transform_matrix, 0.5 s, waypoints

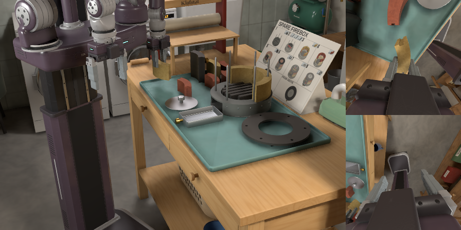R 325 -125 304, 0 0 -100, 0 -100 0, 94. L -41 400 124, 0 0 -100, -11 -99 0, 31. Base. Camera 1361 -828 792, -66 61 -45, 69 72 -4
right matrix: 1.000 0.000 -0.001 0.325 0.000 -1.000 -0.003 -0.125 -0.001 0.003 -1.000 0.304; gripper: 0.094
left matrix: 0.994 -0.110 0.003 -0.041 -0.110 -0.994 -0.002 0.400 0.003 0.002 -1.000 0.124; gripper: 0.031
base: 0.000 0.000 0.000

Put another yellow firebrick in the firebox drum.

right matrix: 1.000 0.000 -0.002 0.325 0.000 -1.000 -0.002 -0.125 -0.002 0.002 -1.000 0.304
left matrix: 1.000 0.004 0.001 -0.008 0.004 -1.000 -0.004 0.407 0.001 0.004 -1.000 0.242; gripper: 0.000
